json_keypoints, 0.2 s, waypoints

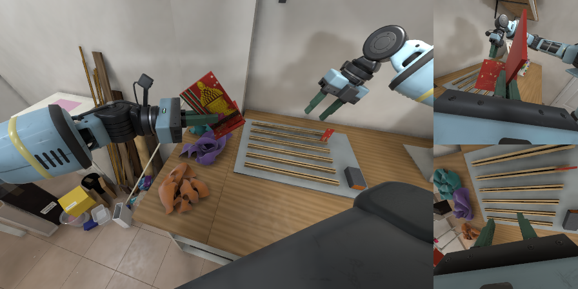R 483 -480 199, 14 32 -94, -43 -83 -35, 48. L 481 -124 278, -20 -98 -4, -98 20 0, 3. Base. Camera 188 -27 513, 64 -23 -73, -34 -94 0
{"right": {"points": [466.5, -518.3, 311.9, 498.0, -451.7, 211.2, 468.5, -508.5, 187.6]}, "left": {"points": [504.7, -6.5, 283.0, 469.2, -121.7, 278.2, 492.0, -126.3, 278.1]}, "base": [0.0, 0.0, 0.000]}

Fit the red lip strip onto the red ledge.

{"right": {"points": [471.3, -552.4, 296.1, 501.0, -500.7, 186.5, 467.6, -558.3, 171.5]}, "left": {"points": [504.5, -6.7, 282.7, 470.6, -122.2, 277.9, 490.5, -126.2, 277.8]}, "base": [-0.1, -0.2, 0.000]}
